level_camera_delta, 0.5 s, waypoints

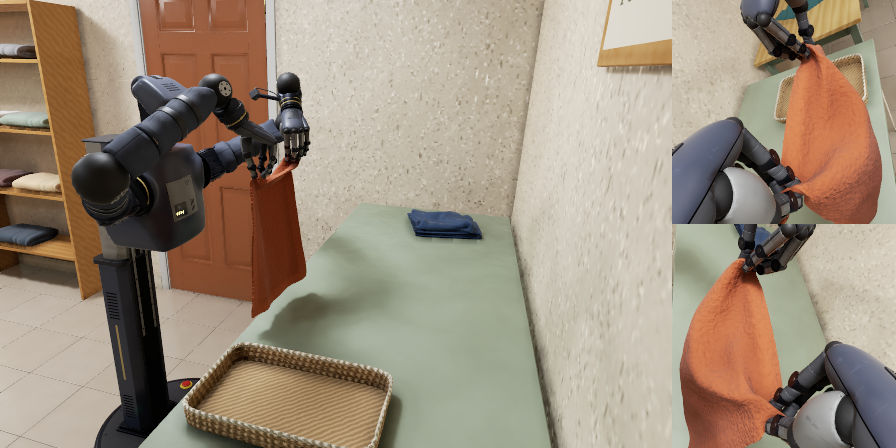R -187 250 1104, 0 100 -1, 80 0 60, 2, tips 15 37 126, 21 54 127, 4 54 126, -12 46 122, -28 49 109. L -130 249 1301, 0 100 0, -23 0 97, 0, tips 16 -38 125, 21 -51 126, 5 -51 125, -12 -47 122, -28 -49 109. Base. Camera 691, 1 33 95, 100 -2 0

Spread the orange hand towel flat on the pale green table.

R500500500500500500498t504536483i498478490m501489495r500501500l500501500 L500500500t503467484i498520490m500509495l500500500
